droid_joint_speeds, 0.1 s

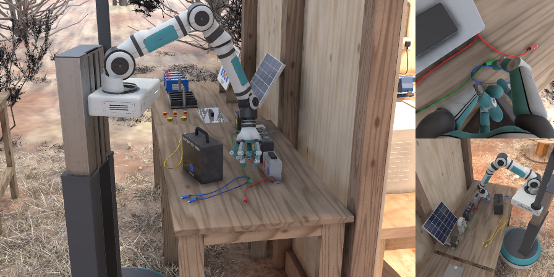R joints -20 56 100 -42 36 -147, 564 78 69, 7 -39 -92, -92 -39 10, 46, tips 0 32 91, 33 -11 147, 20 28 147, -16 22 108, 18 6 106. Torso joints 872. Base. Camera 719 -1948 897, -15 93 -33, 99 16 -1

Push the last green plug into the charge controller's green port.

[0.07, 0.20, -0.19, 0.21, 0.04, 0.00, 0.72, 0.000, 0.000, 0.000, 0.000, 0.000, 0.000, 0.000, 0.000, 0.000, 0.000, 0.000, 0.000, 0.000, 0.000, 0.000, 0.001, 0.000, 0.000, 0.00]
